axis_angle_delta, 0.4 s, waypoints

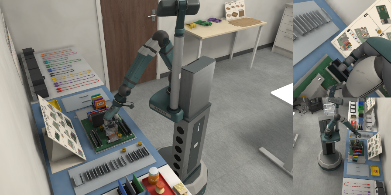R 134 514 134, 0 0 -100, 17 99 0, 22, tips 15 21 125, 15 73 126, 6 43 74. Base. Camera -748 1117 1064, 58 -59 -57, -72 -70 -1

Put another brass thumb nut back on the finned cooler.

position: -10.5 1.1 -6.2; rotation: 0.01 0.04 1.00 11.2; gripper: 2.2; thumb: 0.0 0.0 0.0; index: -0.1 0.0 0.0; middle: 0.0 0.0 0.0
base: 0.0 0.0 0.0
